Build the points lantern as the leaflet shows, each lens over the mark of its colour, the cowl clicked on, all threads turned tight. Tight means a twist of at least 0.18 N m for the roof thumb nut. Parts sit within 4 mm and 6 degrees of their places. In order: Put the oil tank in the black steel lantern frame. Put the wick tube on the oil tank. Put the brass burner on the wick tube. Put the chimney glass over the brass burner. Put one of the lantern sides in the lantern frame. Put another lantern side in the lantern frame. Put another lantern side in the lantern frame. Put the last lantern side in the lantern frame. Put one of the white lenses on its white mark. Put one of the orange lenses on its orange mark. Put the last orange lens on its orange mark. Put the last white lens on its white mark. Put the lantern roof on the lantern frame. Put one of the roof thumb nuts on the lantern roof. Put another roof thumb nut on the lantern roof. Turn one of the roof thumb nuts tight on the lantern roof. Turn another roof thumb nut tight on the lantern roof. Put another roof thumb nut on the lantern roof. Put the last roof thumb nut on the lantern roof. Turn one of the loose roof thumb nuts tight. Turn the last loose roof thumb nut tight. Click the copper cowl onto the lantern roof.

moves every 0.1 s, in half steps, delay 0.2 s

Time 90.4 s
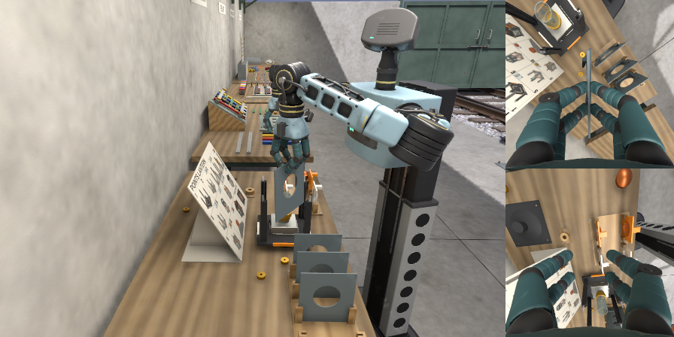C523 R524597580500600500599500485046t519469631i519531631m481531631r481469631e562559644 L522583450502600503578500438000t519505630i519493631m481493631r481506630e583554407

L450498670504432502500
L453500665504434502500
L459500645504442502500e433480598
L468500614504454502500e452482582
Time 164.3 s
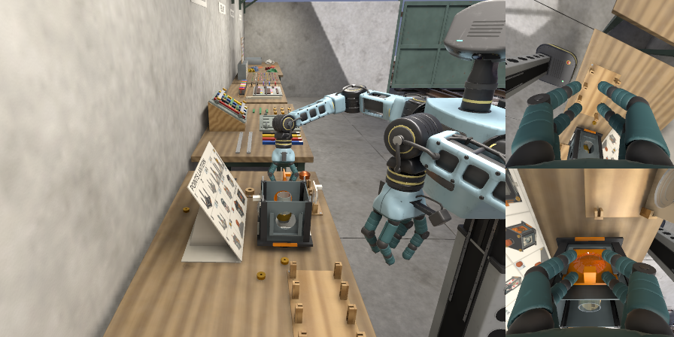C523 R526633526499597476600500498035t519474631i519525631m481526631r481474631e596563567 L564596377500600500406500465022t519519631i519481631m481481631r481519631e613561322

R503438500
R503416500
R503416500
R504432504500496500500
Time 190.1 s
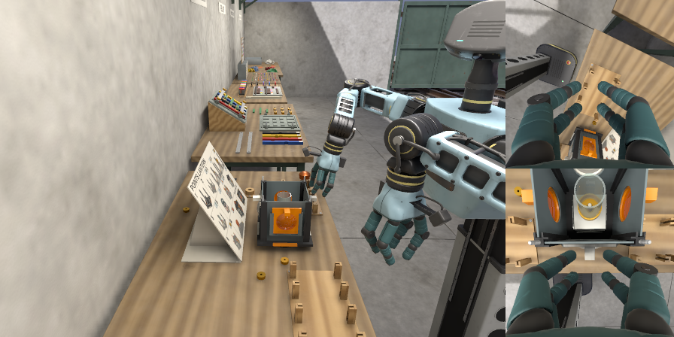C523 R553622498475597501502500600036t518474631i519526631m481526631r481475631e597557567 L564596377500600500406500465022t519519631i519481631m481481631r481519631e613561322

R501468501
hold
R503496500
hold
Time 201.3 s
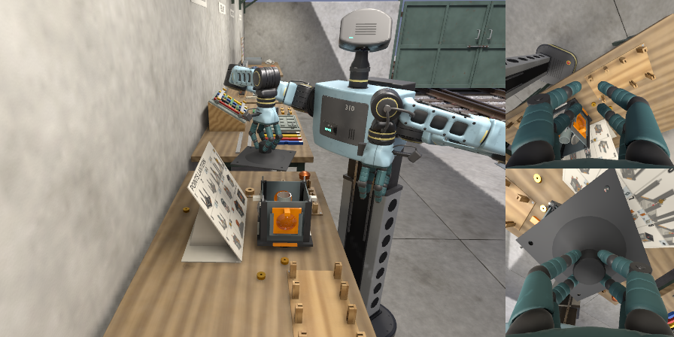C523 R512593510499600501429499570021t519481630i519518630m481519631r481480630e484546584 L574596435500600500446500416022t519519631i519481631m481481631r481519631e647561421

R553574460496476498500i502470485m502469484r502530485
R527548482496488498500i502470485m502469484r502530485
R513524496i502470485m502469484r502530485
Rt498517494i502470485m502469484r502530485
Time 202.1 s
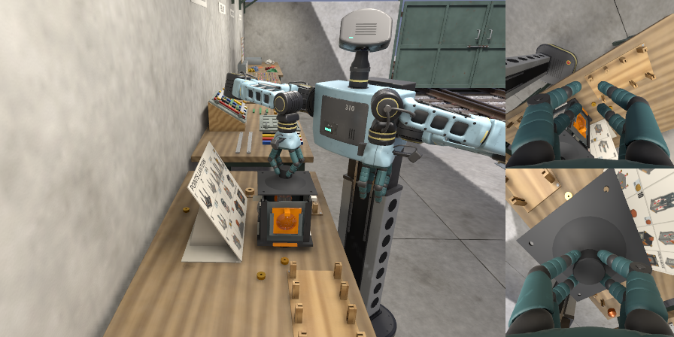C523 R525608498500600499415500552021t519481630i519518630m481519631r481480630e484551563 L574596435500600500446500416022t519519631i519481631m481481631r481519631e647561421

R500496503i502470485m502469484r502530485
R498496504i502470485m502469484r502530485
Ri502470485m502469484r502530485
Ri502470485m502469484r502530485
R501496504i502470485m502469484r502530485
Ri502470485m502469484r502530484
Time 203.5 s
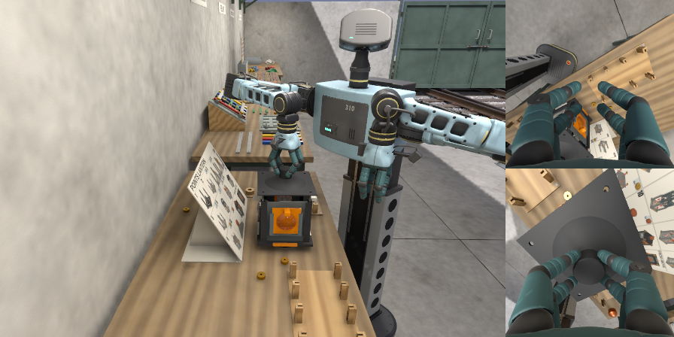C523 R525609499500600500416500553021t519481630i519518630m481519631r481480630e484551563 L574596435500600500446500416022t519519631i519481631m481481631r481519631e647561421

R500510503i502470485m502469484r502530484
R501510504i502470485m502469484r502530484
R500510503i502470485m502469484r502530484
R501510504i502470485m502469484r502530485
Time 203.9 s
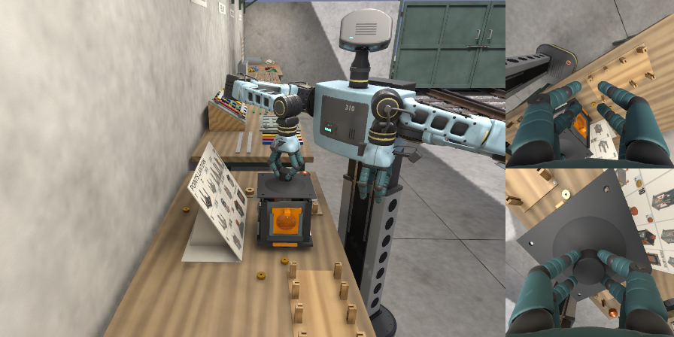C523 R525611499500600501416500554021t519481630i519518630m481519631r481480630e484552563 L574596435500600500446500416022t519519631i519481631m481481631r481519631e647561421

R500510503i502470485m502469484r502530485
R501510504i502470485m502469484r502530484
R500510503i503470485m502469484r502530484
R501510504i503470485m503469484r503530484
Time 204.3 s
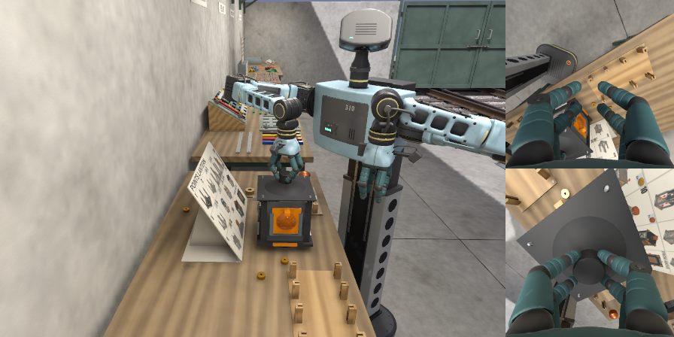C523 R525613499500600501416500554021t519481630i519518630m481519631r481480630e484553563 L574596435500600500446500416022t519519631i519481631m481481631r481519631e647561421

R501510501i503470485m503469484r503530485
R503506503i503470485m503469484r503530485
Ri503470485m503469484r503530484
R500496503i503470485m503469484r503530484
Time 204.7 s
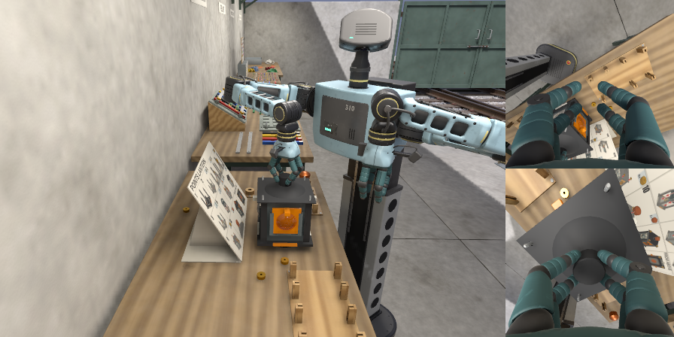C523 R525615499500600501416500554021t519481630i519518630m481519631r481480630e484554563 L574596435500600500446500416022t519519631i519481631m481481631r481519631e647561421

R500496503i503470485m503469484r503530484
Ri503470485m503469484r503530484
Ri503470485m503469484r503530485
Ri503470485m503469484r503530484
Ri503470485m503469484r503531484
R501500504t499512496i502478491m502477490r502522490
R501498504t500504499i501493498m501493498r501507498
Rt500499500i500501500m500501500r500499500
R500496503t500497500i500503500m500503500r500497500
R500496503t500495500i500506500m500506500r500495500
R500496503t499491500i500509500m500509500r500492500
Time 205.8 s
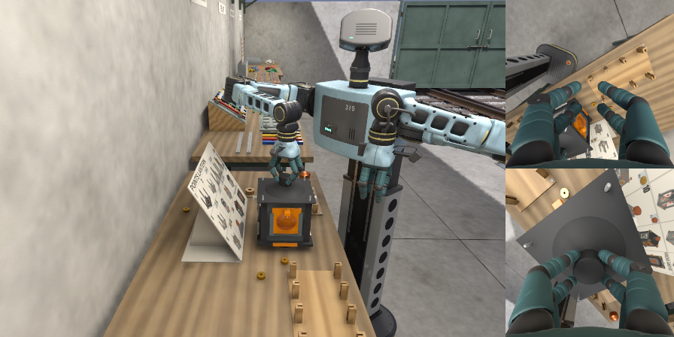C523 R525615499500600501416500554025t519479630i519520631m481521631r481478631e484554563 L574596435500600500446500416022t519519631i519481631m481481631r481519631e647561421

R500492503t499492501i500508500r500492500
R500482503t499496501i500505500m500504500r500496500
R500466503r500499500
R500436503t500501500
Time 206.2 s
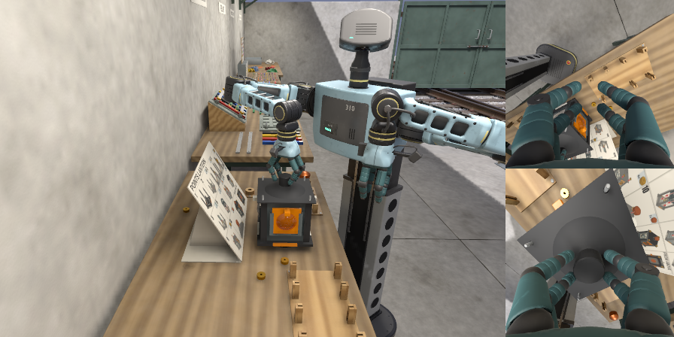C523 R525614499500600501416500554042t519470631i519528631m481529631r481471631e484554563 L574596435500600500446500416022t519519631i519481631m481481631r481519631e647561421

R497412506501504499500
R480402514504518496500
R457410525507536493500
R420436541513562488500
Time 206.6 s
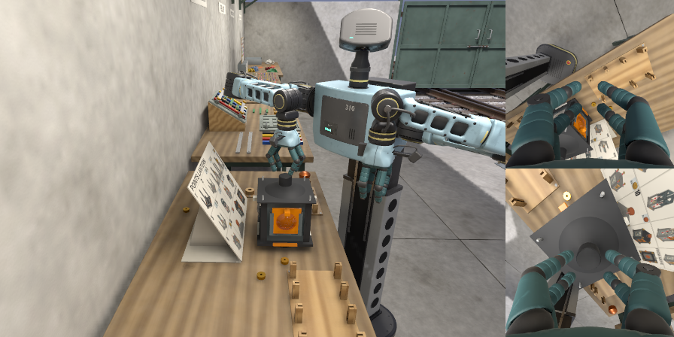C523 R525604499500600501416500555043t518471631i519529631m481529631r481470631e484550564 L574596435500600500446500416022t519519631i519481631m481481631r481519631e647561421

R391462557517584481500
R367482569519602474500
R356494575516610471500e494522609
R351500579513614468500
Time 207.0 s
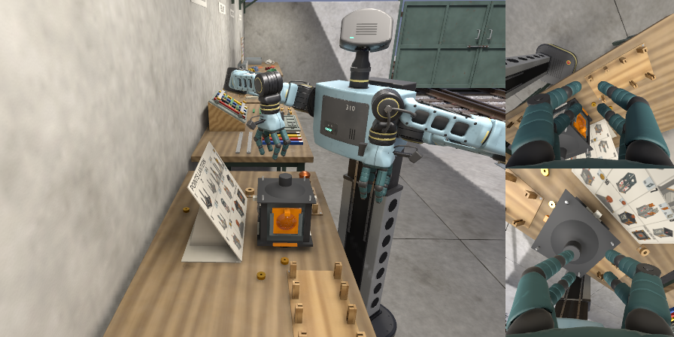C523 R512593505510599506441501581043t518471631i519529631m481529631r481470631e483548573 L574596435500600500446500416022t519519631i519481631m481481631r481519631e647561421

R351502579506616466500
R351502582501616466500
R351504582495618466500
R351504585491618467500
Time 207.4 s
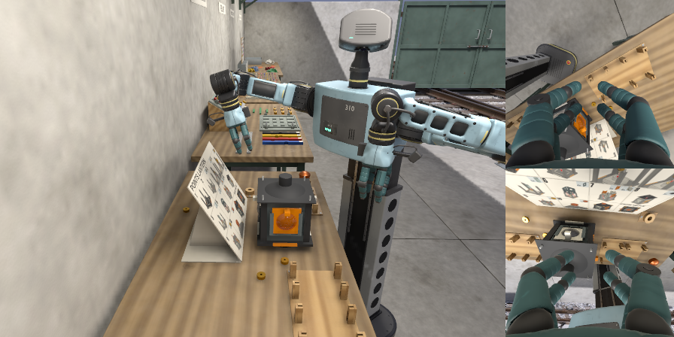C523 R488593517531595498502501600043t518471631i519529631m481529631r481470631e483552591 L574596435500600500446500416022t519519631i519481631m481481631r481519631e647561421

R354504585485618470500
R354504585479616473500
R357504585475616477500
R360504582472614482500
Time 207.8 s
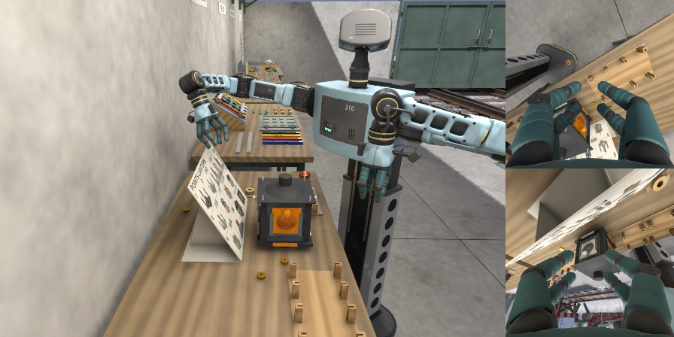C523 R464593530538587468564500577043t518471631i519529631m481529631r481470631e487558607 L574596435500600500446500416022t519519631i519481631m481481631r481519631e647561421

R368506577472610488500
R390512564475594494500
R417526549480572497500
R448552530487546501500
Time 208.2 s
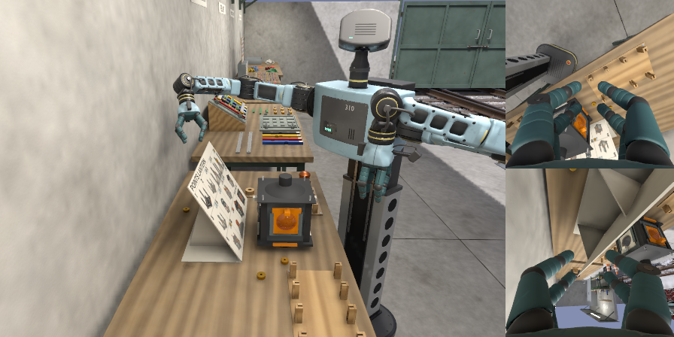C523 R441593542516576437597499524043t518471631i519529631m481529631r481470631e493562619 L574596435500600500446500416022t519519631i519481631m481481631r481519631e647561421

R474580516
R491606505
R499620501
R501628501e490514493
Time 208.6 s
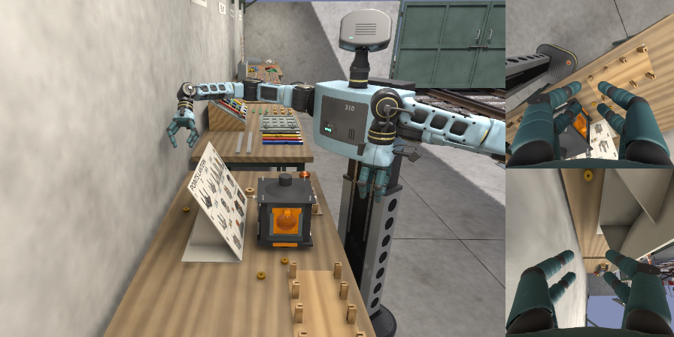C523 R431602547499571429600500498043t518471631i519529631m481529631r481470631e498565625 L574596435500600500446500416022t519519631i519481631m481481631r481519631e647561421

R503632500e486512486
R503632497e483518477
R503632489
R503630477
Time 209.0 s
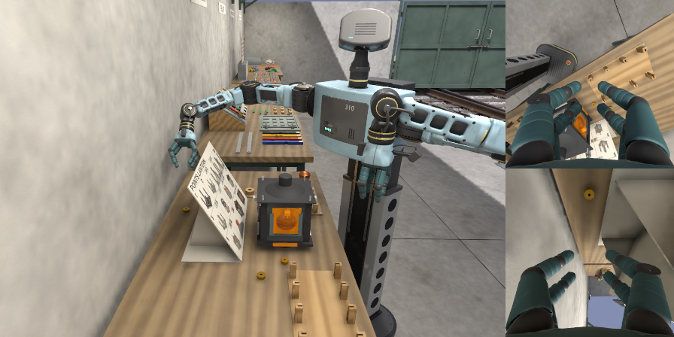C523 R431623547499570429600500498043t518471631i519529631m481529631r481470631e497567624 L574596435500600500446500416022t519519631i519481631m481481631r481519631e647561421

R503628469
R502622465
R502610465
R502586473
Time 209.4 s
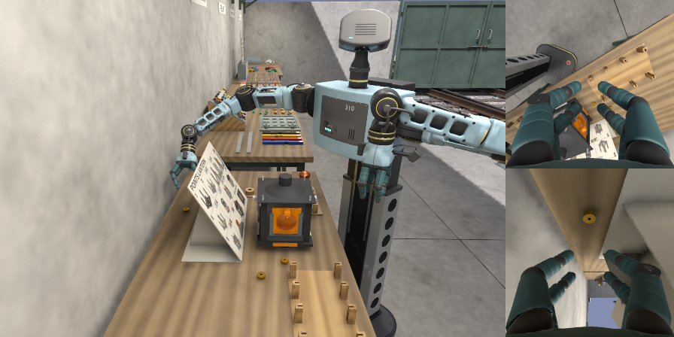C523 R431645543499570429600500498043t518471631i519529631m481529631r481470631e492572618 L574596435500600500446500416022t519519631i519481631m481481631r481519631e647561421

R503558480
R503530492
hold
hold
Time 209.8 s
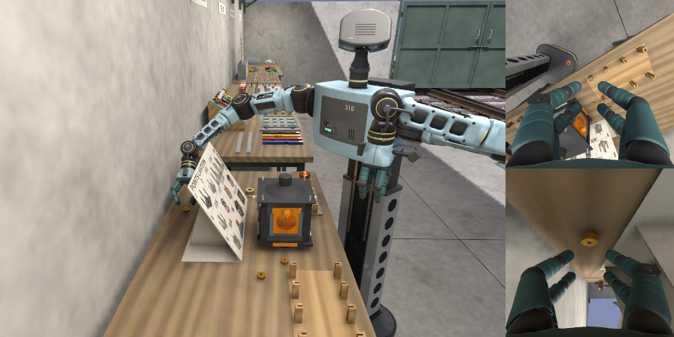C523 R431659539499571429600500498043t518471631i519529631m481529631r481470631e489580610 L574596435500600500446500416022t519519631i519481631m481481631r481519631e647561421

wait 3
R501498499
R503498497
hold
hold
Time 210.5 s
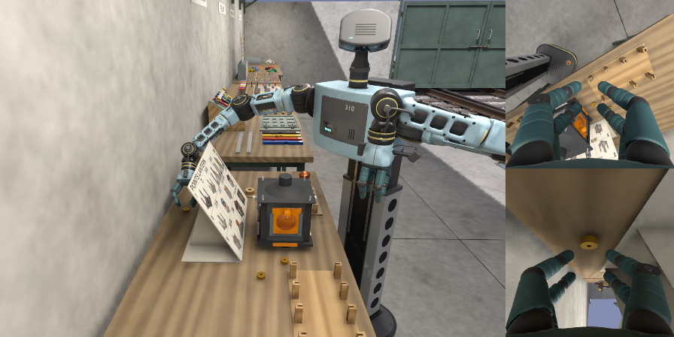C523 R431660538498571429600500498043t518471631i519529631m481529631r481470631e489580609 L574596435500600500446500416022t519519631i519481631m481481631r481519631e647561421

hold
R500510500t500505500i500495500m500496500r500505500
R499520501
R500526500t500501500i500499500m500499500r500501500
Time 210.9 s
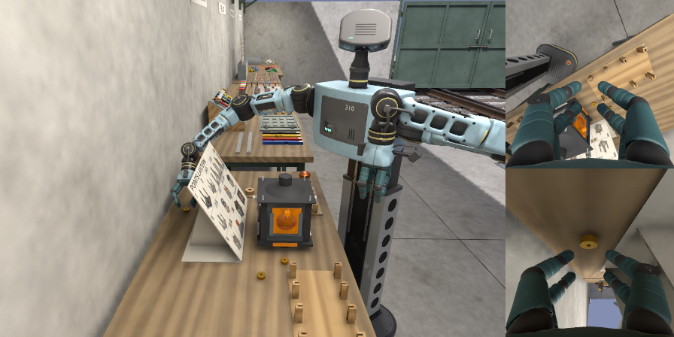C523 R431660538498571429600500498042t518471631i519529631m481529631r481471631e489580609 L574596435500600500446500416022t519519631i519481631m481481631r481519631e647561421

R499524501t500506498i500491498m500490498r500509498
R500514500500502500500t500501500i500499500m500499500r500501500
Rt500506499i500491498m500491498r500508498
Rt500498501i500502501m500502501r500498501
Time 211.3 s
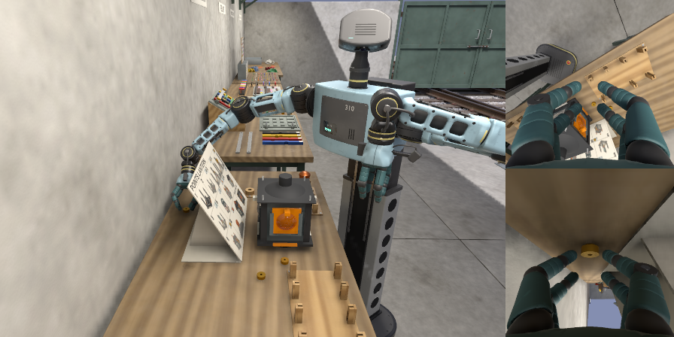C523 R431664538499571429600500498030t518477630i519523630m481523631r481477630e488583607 L574596435500600500446500416022t519519631i519481631m481481631r481519631e647561421

hold
Rm500504501
hold
Rt500505500i500495500m500495500r500504500
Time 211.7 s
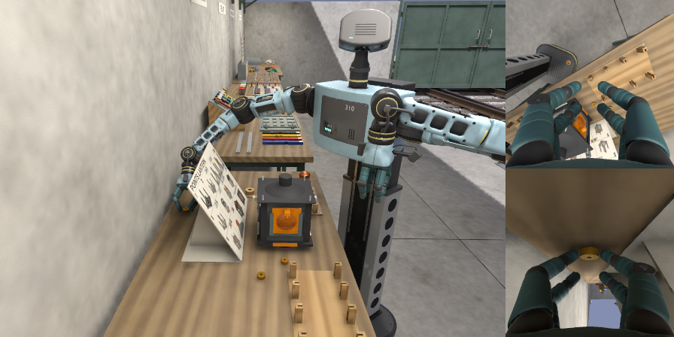C523 R431665538498571429600500497031t518476631i519523631m481523631r481476631e489583606 L574596435500600500446500416022t519519631i519481631m481481631r481519631e647561421

Ri500495500m500495500
R503498500t500505500i500495500m500495500r500505500
Rt500505500i500495500m500495500r500505500
Rt500500499i500500499m500496500r500504500
Rt500503499i500495499m500497499r500503499
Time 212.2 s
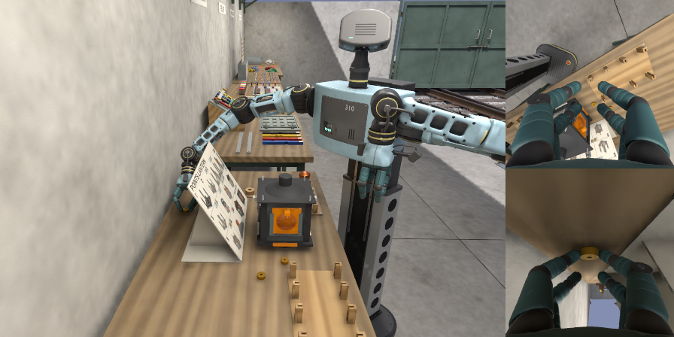C523 R431665538498571429600500497024t518480631i519520631m481519631r481480631e489583606 L574596435500600500446500416022t519519631i519481631m481481631r481519631e647561421

Rt500508497i500488495m500491496r500509496
Rt500513496i500481493m500484493r500515494
R503490503t500513495i500480492m500484493r500515493
R501478507t500513495i500480492
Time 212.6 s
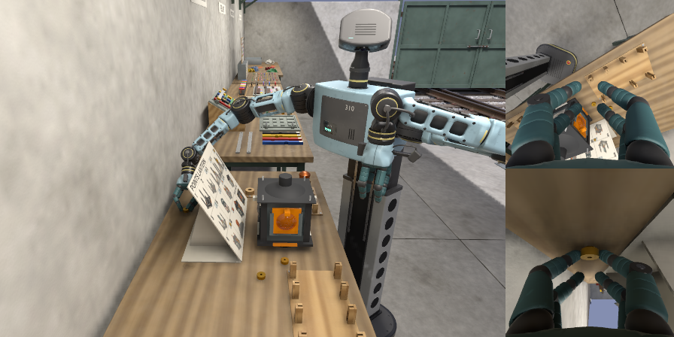C523 R431665538498571429600500497022t518481631i519519631m481514630r481485630e489583607 L574596435500600500446500416022t519519631i519481631m481481631r481519631e647561421

R501450516t500513495m500493497r500507497
R502418526
R502386537
R503366544
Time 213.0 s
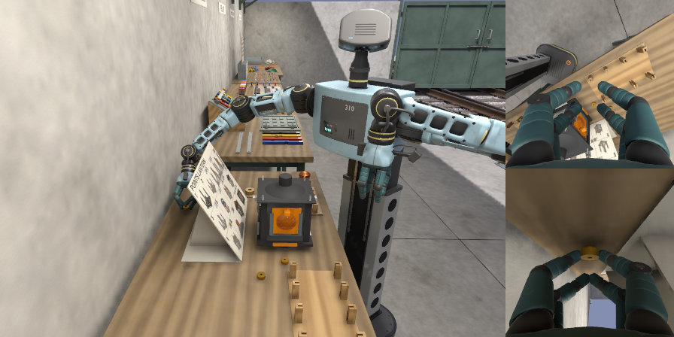C523 R431662539498571429600500497020t518482630i519518630m481505626r481493626e489581608 L574596435500600500446500416022t519519631i519481631m481481631r481519631e647561421

R503356538
R504352527
R504350513
R501350504
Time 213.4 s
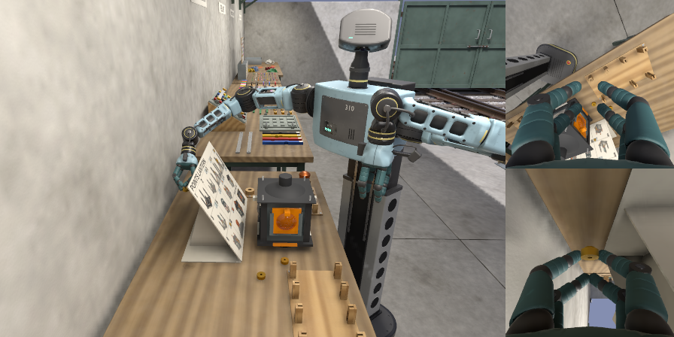C523 R431642545497571429600500497020t518482630i519518630m481505627r481493627e493572619 L574596435500600500446500416022t519519631i519481631m481481631r481519631e647561421

R501348501
R503348500
R507358496499498499500
R514376489499494499500e497478494
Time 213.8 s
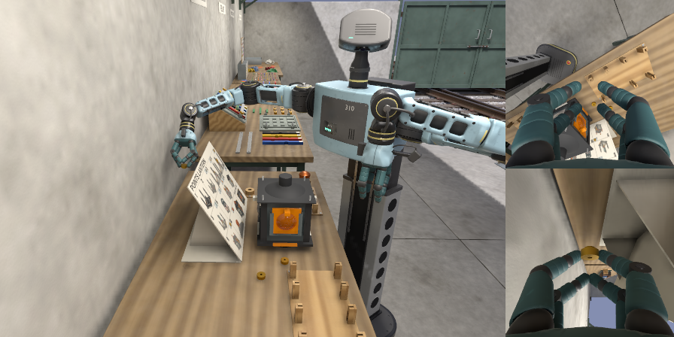C523 R431617547497571430600500497020t518482630i519518630m481505627r481493627e497567625 L574596435500600500446500416022t519519631i519481631m481481631r481519631e646561421

R535406470500488500500e495480491
R562438446500478500500e493486490
R591468421500470500500e492492489
R612486403499464499500e486494483
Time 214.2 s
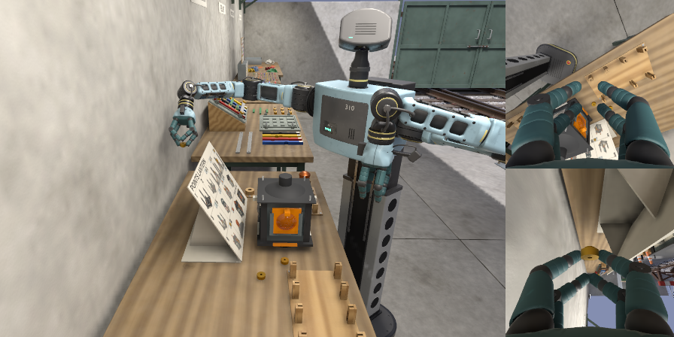C523 R433596545499571429600500499020t518482630i519518630m481505627r481493627e498564625 L574596435500600500446500416022t519519631i519481631m481481631r481519631e647561421

R624494392499460499500e481492474
R630498387499458499500e474488464
R632500387500456500500e468490455
R634498385500456500500e462486440
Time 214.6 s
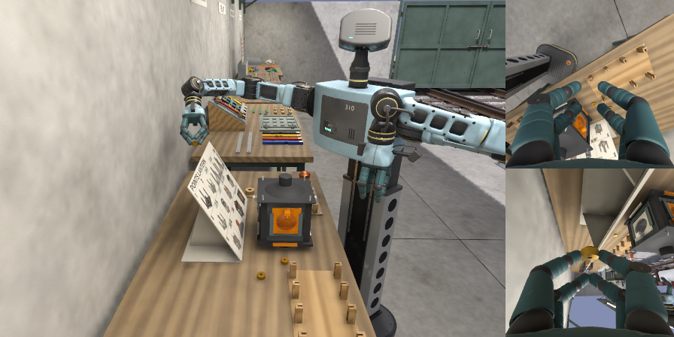C523 R449592531512571431599500517020t518482630i519518630m481505627r481493627e496562623 L574596435500600500446500416022t519519631i519481631m481481631r481519631e647561421

R634500385500456500500
R631498385499456499500
R631500385499456499500
R634504385499456499500
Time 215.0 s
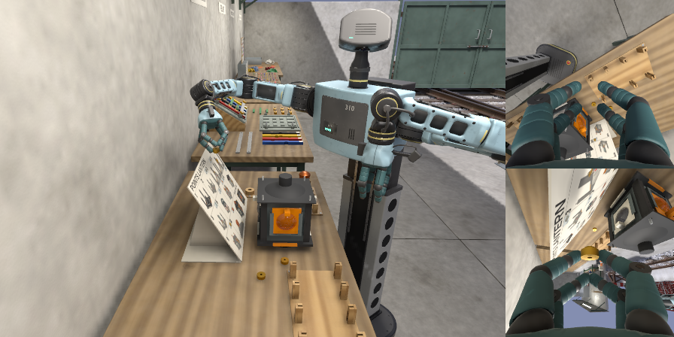C523 R471592512529572436591500541020t518482630i519518630m481505627r481493627e490560614 L574596435500600500446500416022t519519631i519481631m481481631r481519631e647561421

R631520388499458499500
R625544394499460499500e473502379
R607570409497466500500
R581592431497474500500
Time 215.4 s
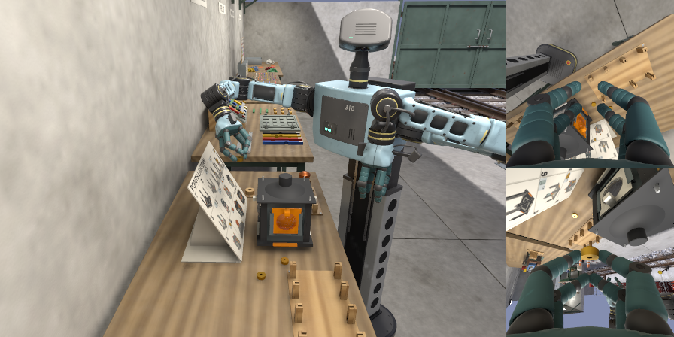C523 R492593493544572445578499562020t518482630i519518630m481505627r481493627e483559598 L574596435500600500446500416022t519519631i519481631m481481631r481519631e647561421

R552592459
R527576482
R510550496499498499500
hold
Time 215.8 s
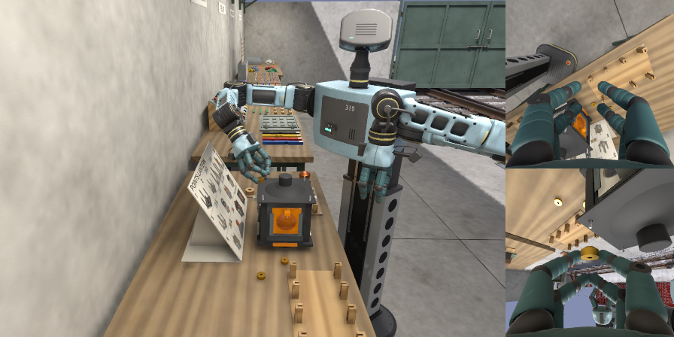C523 R507606479552571453567500574020t518482630i519518630m481505627r481493627e481562582 L574596435500600500446500416022t519519631i519481631m481481631r481519631e647561421

hold
R501502501
hold
hold
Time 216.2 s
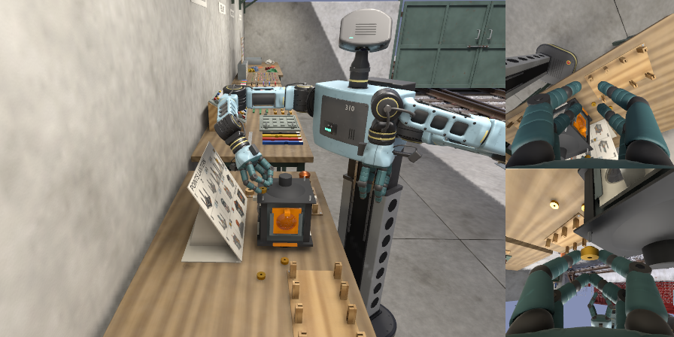C523 R508613479553571454566499575020t518482630i519518630m481505627r481493627e481565581 L574596435500600500446500416022t519519631i519481631m481481631r481519631e647561421

hold
hold
R501500504
R500500506
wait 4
